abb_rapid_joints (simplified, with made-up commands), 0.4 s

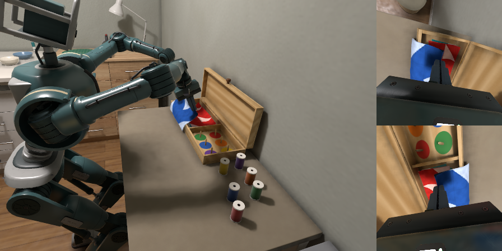R joints 111 5 -107 77 -87 73 -19, 554 28 912, 37 0 -93, -93 -1 -37, 2. L joints 116 44 -113 99 89 -70 -36, 549 216 912, 38 0 -93, 93 0 38, 2. Torso joints 263. Base. Camera 230 -833 1354, 29 81 -51, 95 -30 5
T_ROB_R: MoveAbsJ [110.9,5.4,-106.9,77.2,-87.2,73.1,-19.1], v10, fine, tool0;
T_ROB_R: g_MoveTo 1.8;
T_ROB_L: MoveAbsJ [115.7,44.4,-112.5,99.1,89.4,-69.9,-35.6], v10, fine, tool0;
T_ROB_L: g_MoveTo 1.8;
Set_torso [263.0];
Set_base [0.0,0.0,0.0];

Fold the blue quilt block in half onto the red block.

T_ROB_R: MoveAbsJ [107.6,3.3,-107.8,70.7,-88.3,71.4,-22.9], v80, fine, tool0;
T_ROB_R: g_MoveTo 0.1;
T_ROB_L: MoveAbsJ [112.1,41.7,-112.4,93.1,88.6,-67.5,-38.2], v80, fine, tool0;
T_ROB_L: g_MoveTo 0.0;
